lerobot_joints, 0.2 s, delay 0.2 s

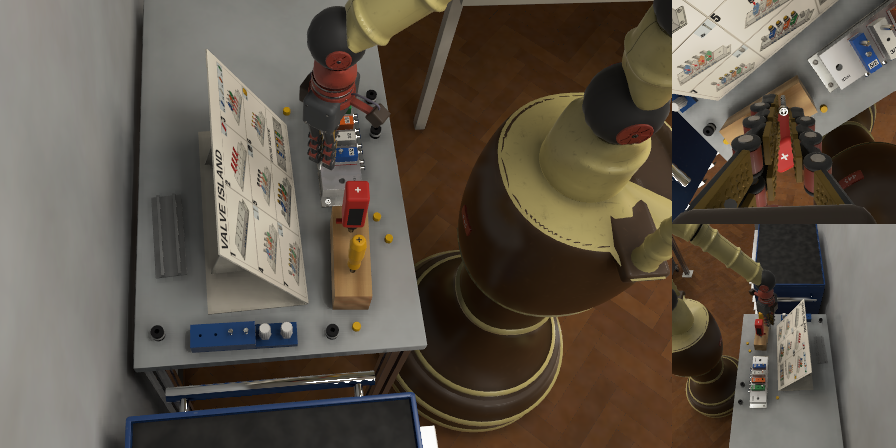R joints 3 0 29 107 1 45 31, 497 -26 285, 0 1 -100, -57 -82 -1, 8. Torso joints 314. Base. Camera 616 617 1280, -11 -45 -89, -99 10 7
{"j1.pos": 3.5, "j2.pos": -0.4, "j3.pos": 28.7, "j4.pos": 106.6, "j5.pos": 0.5, "j6.pos": 44.8, "j7.pos": 30.6, "grip.pos": 6, "t1.pos": 313.7, "forward.pos": 0.0, "left.pos": 0.0, "turn_left.pos": 0.0}

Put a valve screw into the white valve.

{"j1.pos": 14.1, "j2.pos": 0.0, "j3.pos": 32.7, "j4.pos": 109.9, "j5.pos": -0.5, "j6.pos": 37.0, "j7.pos": 4.2, "grip.pos": 6, "t1.pos": 313.3, "forward.pos": 0.0, "left.pos": 0.0, "turn_left.pos": 0.0}
